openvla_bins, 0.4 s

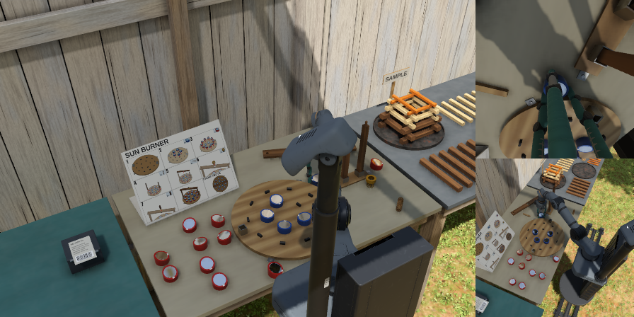R 337 88 2122, 4 79 61, 100 -3 -2, 52. Base. Camera 1409, -4 -79 -62

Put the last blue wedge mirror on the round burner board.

125 110 110 128 128 128 93 128 128 128
